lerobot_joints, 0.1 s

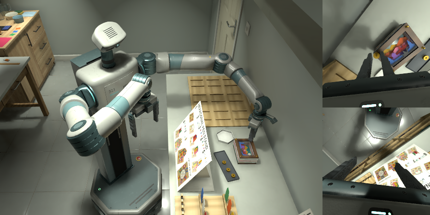R joints 113 22 -83 132 -64 88 -69, 359 -44 337, 0 0 -100, 0 100 0, 128. L joints 87 52 -101 72 93 -77 -153, 681 483 78, 0 0 -100, 13 -99 0, 27. Torso joints 740. Base. Camera 1036 -586 1227, -54 52 -67, 71 71 -3
{"right_j1.pos": 112.7, "right_j2.pos": 22.2, "right_j3.pos": -82.6, "right_j4.pos": 132.1, "right_j5.pos": -63.8, "right_j6.pos": 87.6, "right_j7.pos": -69.3, "right_grip.pos": 100, "left_j1.pos": 87.5, "left_j2.pos": 52.3, "left_j3.pos": -101.4, "left_j4.pos": 71.9, "left_j5.pos": 92.5, "left_j6.pos": -76.7, "left_j7.pos": -152.9, "left_grip.pos": 21, "t1.pos": 740.4, "forward.pos": 0.0, "left.pos": 0.0, "turn_left.pos": 0.0}

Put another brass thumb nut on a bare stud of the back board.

{"right_j1.pos": 112.7, "right_j2.pos": 22.2, "right_j3.pos": -82.6, "right_j4.pos": 132.1, "right_j5.pos": -63.9, "right_j6.pos": 87.5, "right_j7.pos": -69.3, "right_grip.pos": 100, "left_j1.pos": 87.4, "left_j2.pos": 52.2, "left_j3.pos": -101.3, "left_j4.pos": 71.6, "left_j5.pos": 92.7, "left_j6.pos": -76.8, "left_j7.pos": -153.0, "left_grip.pos": 22, "t1.pos": 740.4, "forward.pos": 0.0, "left.pos": 0.0, "turn_left.pos": 0.0}
